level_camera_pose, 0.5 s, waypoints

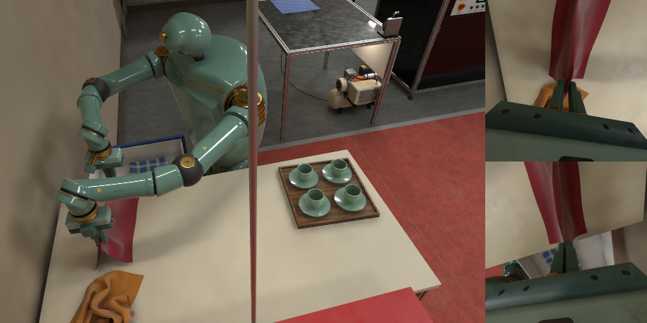R -471 855 816, 0 100 0, -99 0 -13, 2. L -438 855 572, 1 100 2, 99 -1 16, 11. Base. Camera 1774, -2 69 72, 100 2 0
R382714454500600500401500487002 L390714393501600502599499516011 B500500500

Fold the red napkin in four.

R389706458501600501400501497005 L391707397501600502600499506006
